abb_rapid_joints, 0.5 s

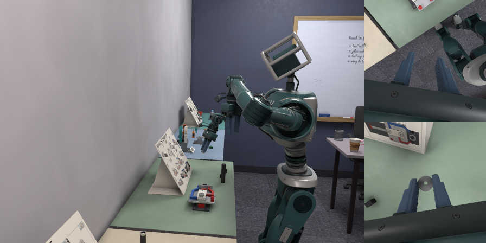R joints 78 79 -101 101 -94 44 -7, 463 -395 127, 36 20 -91, 48 -88 0, 24. L joints 111 58 -79 132 -62 103 -146, 294 202 388, 0 0 -100, -70 -71 0, 36. Torso joints 495. Base. Camera 314 1651 703, 14 -97 -19, -99 -14 1
T_ROB_R: MoveAbsJ [78.0,79.3,-100.9,101.2,-93.5,43.9,-7.3], vmax, fine, tool0;
T_ROB_R: g_MoveTo 24.4;
T_ROB_L: MoveAbsJ [110.9,58.3,-78.7,131.9,-61.9,103.4,-146.4], vmax, fine, tool0;
T_ROB_L: g_MoveTo 36.2;
Set_torso [494.6];
Set_base [0.0,0.0,0.0];

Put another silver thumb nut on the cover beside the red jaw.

T_ROB_R: MoveAbsJ [77.8,77.7,-100.7,104.4,-97.3,44.3,-2.5], vmax, fine, tool0;
T_ROB_R: g_MoveTo 0.0;
T_ROB_L: MoveAbsJ [110.8,58.4,-78.8,131.9,-62.0,103.4,-146.6], vmax, fine, tool0;
Set_base [-0.3,0.1,0.0];
